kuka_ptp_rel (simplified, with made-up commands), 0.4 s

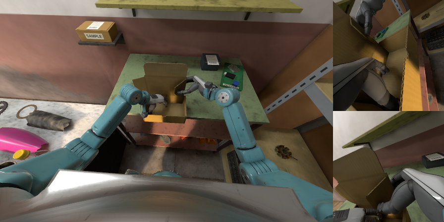R joints 25 13 -18 104 46 -53 46, 543 -35 939, 6 88 -47, 100 -7 0, 37, tips 14 14 124, 21 67 126, 4 65 125. L joints 29 17 -32 102 34 -73 -12, 486 74 815, 2 -1 -100, -67 74 -2, 93, tips 15 9 123, 21 -97 126, 4 -100 124. Torso joints 298. Base. Head 4 57. Camera 139 4 1340, 54 4 -84, 7 -100 0

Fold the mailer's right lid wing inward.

R: PTP_REL {A1 0.11, A2 -0.23, A3 -0.14, A4 -0.23, A5 -0.20, A6 0.09, A7 0.01}
R: GRIP(29.9)
R: SET_index({index_x 0.0, index_y -7.3, index_z 0.1})
R: SET_middle({middle_x 0.0, middle_y -6.2, middle_z 0.1})
L: GRIP(77.8)
